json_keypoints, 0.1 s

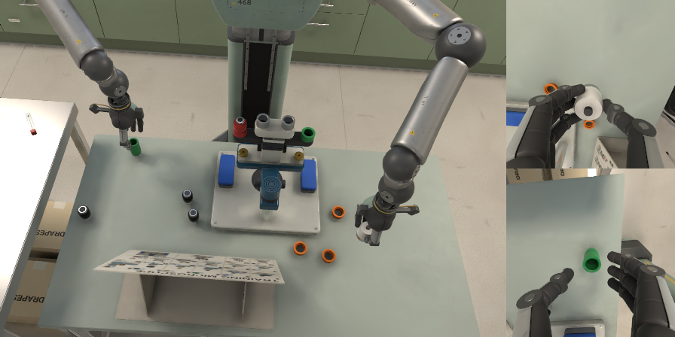R 316 -388 106, 0 0 -100, -100 0 0, 51, tips 0 -35 145, 23 34 147, 0 34 147, -23 34 147. L 606 309 142, -1 0 -100, 100 1 -1, 35, tips 0 25 145, 23 -17 145, 0 -28 147, -23 -17 145. Base. Camera 1100 -31 1182, -54 2 -84, -4 100 5
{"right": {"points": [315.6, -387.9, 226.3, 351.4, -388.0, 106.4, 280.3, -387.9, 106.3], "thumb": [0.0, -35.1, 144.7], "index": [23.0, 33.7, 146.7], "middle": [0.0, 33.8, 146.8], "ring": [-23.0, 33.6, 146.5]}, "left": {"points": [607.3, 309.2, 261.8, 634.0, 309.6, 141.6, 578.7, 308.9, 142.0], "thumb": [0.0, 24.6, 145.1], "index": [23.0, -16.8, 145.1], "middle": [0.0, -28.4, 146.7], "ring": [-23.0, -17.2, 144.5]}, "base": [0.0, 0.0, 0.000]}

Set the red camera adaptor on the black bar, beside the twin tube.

{"right": {"points": [315.3, -388.0, 221.9, 351.4, -388.1, 102.0, 279.6, -388.0, 101.8], "thumb": [0.0, -34.7, 144.8], "index": [23.0, 33.8, 146.8], "middle": [0.0, 33.6, 146.9], "ring": [-23.0, 33.8, 146.6]}, "left": {"points": [607.4, 309.4, 262.1, 626.7, 309.4, 141.9, 586.2, 308.9, 142.2], "thumb": [0.0, 10.8, 141.0], "index": [23.0, -14.1, 144.2], "middle": [0.0, -9.9, 141.1], "ring": [-23.0, -15.8, 143.9]}, "base": [-0.2, 0.0, 0.000]}
